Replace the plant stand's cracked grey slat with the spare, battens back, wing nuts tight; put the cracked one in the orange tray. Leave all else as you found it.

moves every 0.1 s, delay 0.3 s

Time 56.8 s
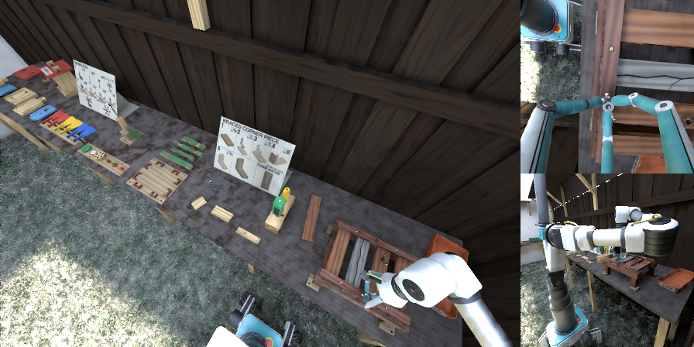C554 R593702269500600500584500554012t500489698i511507699m489507699e634654195

R521499519500527499500
R519500527500526499500
R514503526500521499500t501506498m514495495e501499518
R510508521500516499500e501500511
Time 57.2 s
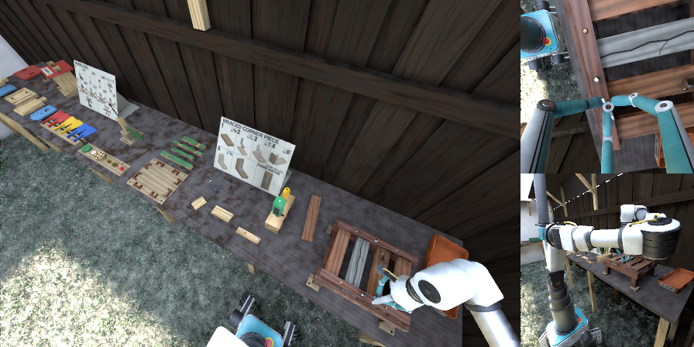C554 R601702270499600500597501524012t500489698i511507699m489507699e634654192

R505515512500510499500
R502522505
R500521501
R499516500501500500500
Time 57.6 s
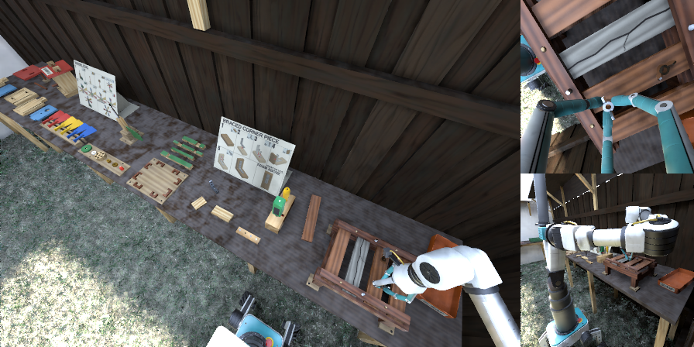C554 R606705278500600499600500503012t500489698i511507699m489507699e635654197

R498508500
hold
hold
Rt501506498i486494494
